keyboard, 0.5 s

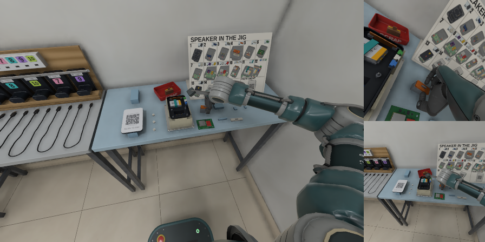R 121 472 476, 0 100 2, 4 -2 100, 12, tips 18 28 106, 17 66 108, 6 44 68, -10 41 60, -22 41 53. Base. Camera 496, 0 77 64, 100 0 0

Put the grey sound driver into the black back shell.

> r9 x1 middle 0 -1 4 ring 0 0 2 little 0 0 3
